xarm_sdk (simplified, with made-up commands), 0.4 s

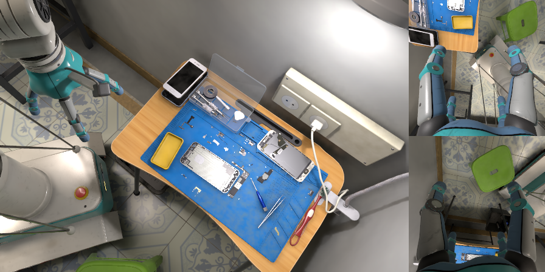R 307 -430 127, 0 0 -100, 0 100 0, 126, tips 0 -73 123, 72 0 123, 0 72 123, -72 0 123. L 353 -31 315, 0 0 -100, 0 -100 0, 126, tips 0 73 123, 73 0 123, 0 -73 123, -73 0 123. Base. Camera 474 -329 785, 15 33 -93, 95 -30 5
right.set_servo_cartesian([307.3, -430.4, 126.6, -180.0, -0.2, 179.9])
right.set_gripper_position(850)
right.move_thumb(0.0, -72.6, 123.2)
right.move_index(72.4, 0.0, 123.3)
right.move_middle(0.0, 72.4, 123.3)
right.move_ring(-72.4, 0.0, 123.3)
left.set_servo_cartesian([353.2, -31.4, 314.7, 180.0, 0.1, 0.0])
left.set_gripper_position(850)
left.move_thumb(0.0, 72.7, 123.1)
left.move_index(72.8, 0.0, 123.1)
left.move_middle(0.0, -72.8, 123.1)
left.move_ring(-72.8, 0.0, 123.1)
base.move(0.0, 0.0, 0.0)

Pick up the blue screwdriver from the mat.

right.set_servo_cartesian([325.0, -412.5, 133.3, -180.0, -0.2, 176.9])
right.set_gripper_position(748)
right.move_thumb(0.0, -60.6, 123.2)
right.move_index(60.4, 0.0, 123.3)
right.move_middle(0.0, 60.4, 123.3)
right.move_ring(-60.4, 0.0, 123.3)
left.set_servo_cartesian([364.0, -27.6, 310.5, 176.7, -1.1, 2.6])
left.set_gripper_position(749)
left.move_thumb(0.0, 60.7, 123.1)
left.move_index(60.8, 0.0, 123.1)
left.move_middle(0.0, -60.8, 123.1)
left.move_ring(-60.8, 0.0, 123.1)
base.move(-1.6, -0.1, 0.1)
